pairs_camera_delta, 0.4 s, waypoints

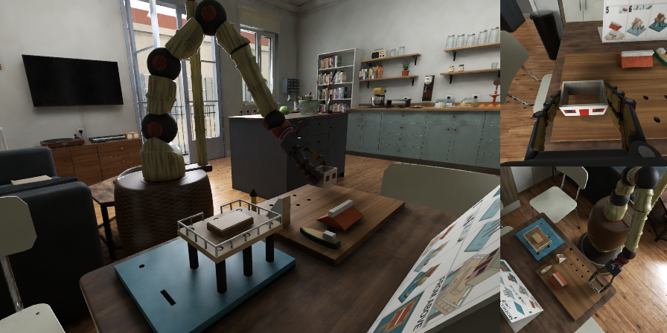R 245 25 844, 56 72 -42, -73 19 -66, 81. Camera 1062, -3 -97 -25

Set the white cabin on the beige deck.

position x=-46 y=-66 z=-79 rotation rx=+3.5 ry=-0.7 rz=+3.0 grip=-6
